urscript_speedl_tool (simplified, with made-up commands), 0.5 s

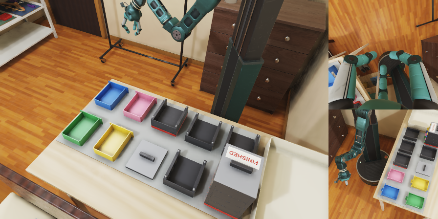R -176 711 1236, -11 98 14, 96 6 29, 36, tips 0 -26 153, 23 13 152, -23 13 152. Base. Camera 900, 1 76 66, 100 -1 0

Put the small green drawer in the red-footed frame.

speedl(in_tool([-0.016, 0.006, 0.093, 0.00, 0.00, 0.00]), a=5)
rq_move(193)
set_thumb([0.000, 0.000, 0.000])
set_index([0.000, 0.000, 0.000])
set_middle([0.000, 0.000, 0.000])
set_base([0.000, 0.000, 0.000])
